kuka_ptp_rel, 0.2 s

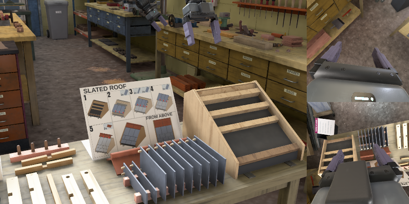R joints -43 25 81 100 -81 -54 112, 32 -761 473, 1 -47 -88, -100 -2 0, 94. L joints -3 74 -38 101 -14 -2 -147, 428 382 353, 55 -38 -74, -75 -61 -25, 94. Torso joints 757. Base. Camera -597 -1732 671, 39 85 -35, 91 -41 1

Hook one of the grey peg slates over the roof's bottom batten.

R: PTP_REL {A1 -0.11, A2 0.50, A3 0.26, A4 0.12, A5 -1.25, A6 -0.11, A7 1.74}
L: PTP_REL {A1 -0.11, A2 0.63, A3 0.19, A4 0.64, A5 0.00, A6 -0.10, A7 0.51}
SET_torso({t1 -11.2})
